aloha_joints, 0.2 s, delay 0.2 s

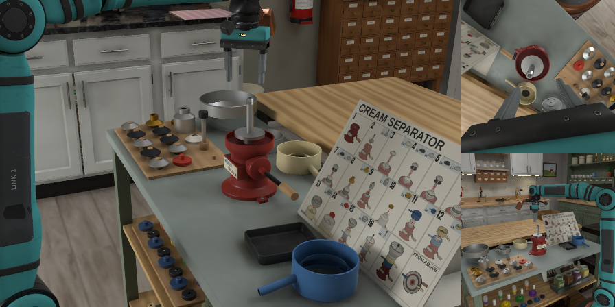R joints -24 1 91 0 88 -34, 619 249 292, 0 0 -100, -85 53 0, 70. Base. Camera 255 -1056 646, 22 90 -38, 97 -24 0
[-0.421, 0.021, 1.588, -0.002, 1.528, -0.595, 0.64, 0.000, 0.000, 0.000]

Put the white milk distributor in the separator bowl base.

[-0.579, 0.077, 1.483, 0.001, 1.583, -0.842, 0.64, 0.000, 0.000, 0.000]
